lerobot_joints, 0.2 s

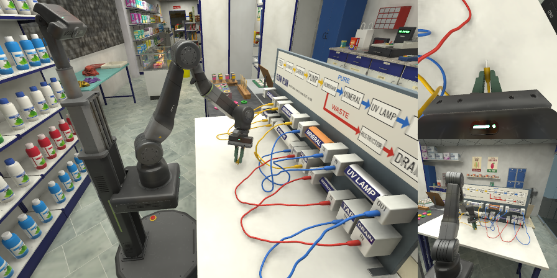R joints -17 36 98 -18 61 143, 474 -2 41, -16 -32 -93, -90 43 0, 12. Torso joints 387. Base. Camera 305 -789 635, 4 86 -51, 100 -7 -5
{"j1.pos": -16.8, "j2.pos": 36.1, "j3.pos": 98.4, "j4.pos": -17.7, "j5.pos": 61.2, "j6.pos": 143.1, "grip.pos": 11, "t1.pos": 387.1, "forward.pos": 0.0, "left.pos": 0.0, "turn_left.pos": 0.0}

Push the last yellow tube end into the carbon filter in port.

{"j1.pos": -21.3, "j2.pos": 29.4, "j3.pos": 99.8, "j4.pos": -18.2, "j5.pos": 65.3, "j6.pos": 138.0, "grip.pos": 0, "t1.pos": 387.2, "forward.pos": 0.1, "left.pos": -0.1, "turn_left.pos": 0.0}
